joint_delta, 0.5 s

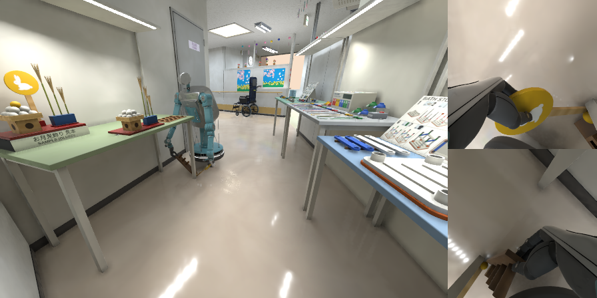R joints 38 11 -37 40 57 -51 70, 398 -109 224, -28 85 -45, 9 -44 -89, 7, tips 14 32 124, 22 53 125, 5 56 125. L joints 29 13 20 26 20 -63 64, 264 317 186, -15 -80 -58, 41 -59 70, 3, tips 15 -35 124, 21 -53 126, 4 -54 125. Torso joints 20. Base. Camera 1389 1542 1036, -70 -62 -37, -66 75 -1

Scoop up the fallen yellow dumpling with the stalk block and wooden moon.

R499499502500504498496493t506534485i497480491m500490496 L483496501539501476505497t502477491i498518492m501506497
